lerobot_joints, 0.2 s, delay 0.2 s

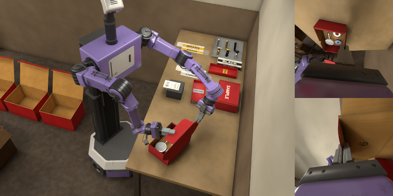R joints 107 -5 12 102 -55 113 -140, 589 -61 210, 89 42 18, 20 -1 -98, 6. L joints 68 25 120 59 -60 -103 -30, 633 122 193, -3 -47 -88, 100 1 -4, 2. Torso joints 825. Base. Camera 1051 -803 1440, -45 50 -74, 73 68 2
{"right_j1.pos": 107.3, "right_j2.pos": -5.4, "right_j3.pos": 11.9, "right_j4.pos": 102.2, "right_j5.pos": -55.0, "right_j6.pos": 113.2, "right_j7.pos": -140.2, "right_grip.pos": 7, "left_j1.pos": 68.2, "left_j2.pos": 25.2, "left_j3.pos": 120.5, "left_j4.pos": 58.7, "left_j5.pos": -59.8, "left_j6.pos": -102.7, "left_j7.pos": -30.2, "left_grip.pos": 2, "t1.pos": 825.3, "forward.pos": 0.0, "left.pos": 0.0, "turn_left.pos": 0.0}

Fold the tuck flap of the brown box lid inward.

{"right_j1.pos": 130.6, "right_j2.pos": 6.9, "right_j3.pos": 18.8, "right_j4.pos": 119.9, "right_j5.pos": -31.7, "right_j6.pos": 65.2, "right_j7.pos": -115.4, "right_grip.pos": 46, "left_j1.pos": 68.4, "left_j2.pos": 24.9, "left_j3.pos": 120.4, "left_j4.pos": 58.3, "left_j5.pos": -59.6, "left_j6.pos": -103.0, "left_j7.pos": -29.9, "left_grip.pos": 0, "t1.pos": 825.3, "forward.pos": 0.0, "left.pos": 0.0, "turn_left.pos": 0.0}
